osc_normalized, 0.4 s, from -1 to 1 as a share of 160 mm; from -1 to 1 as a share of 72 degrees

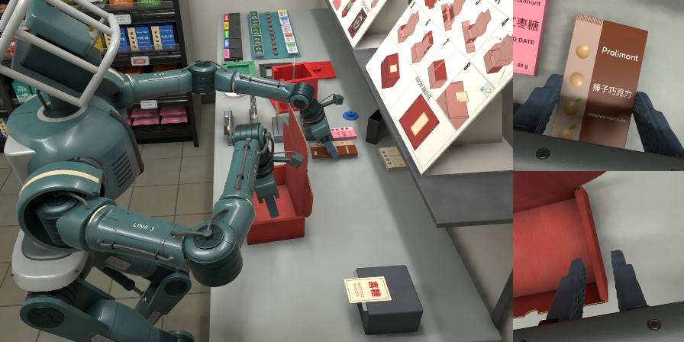R 456 -111 124, 21 0 -98, 1 -100 0, 26. L 702 227 27, 46 -3 -89, -9 -100 -1, 69. Base. Camera 325 -922 889, 9 78 -62, 99 -15 -4

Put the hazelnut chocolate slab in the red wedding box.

[0.000, 0.000, 0.000, 0.000, 0.000, 0.000, 0.53, 0.000, 0.000, 0.121, 0.000, 0.000, 0.000, -0.14, 0.000, 0.000, 0.000]
